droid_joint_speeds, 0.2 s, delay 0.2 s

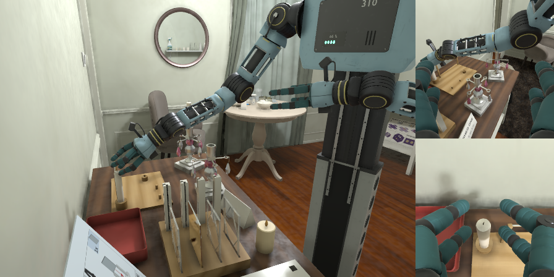R joints 14 27 -7 60 -12 -23 137, 612 -484 954, 77 -35 -53, -41 -91 0, 34, tips 19 -25 131, 19 25 132, -19 25 131, -19 -25 131. L joints 2 36 -50 134 -110 34 -134, 267 -98 1185, 7 -98 -17, -100 -8 0, 112, tips 19 66 131, 19 -66 131, -19 -66 131, -19 66 131. Torso joints 919. Base. Camera 931 264 1306, -66 -68 -32, -72 70 0

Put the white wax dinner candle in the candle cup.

[0.08, -0.04, 0.04, -0.16, -0.07, 0.09, 0.00, 0.70, 0.000, 0.000, 0.000, 0.000, 0.000, 0.000, 0.000, 0.000, 0.000, 0.000, 0.000, 0.000, 0.00, 0.00, 0.00, 0.00, 0.00, 0.00, 0.00, 0.00, 0.000, 0.000, 0.000, 0.000, 0.000, 0.000, 0.000, 0.000, 0.000, 0.000, 0.000, 0.000, 0.000, 0.000, 0.000, 0.00]
